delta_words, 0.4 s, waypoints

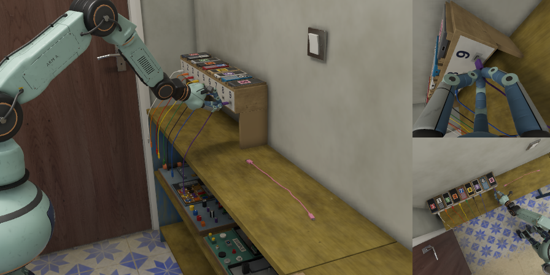R 15 518 1616, 73 45 52, -40 89 -21, 0, tips 0 -7 146, 9 3 147, -6 2 148. Base. Camera 1460, -2 37 93, 100 5 0

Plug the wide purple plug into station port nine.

R right 3 down 2 away 3 tipaway 0t500504498i490497495m510495494
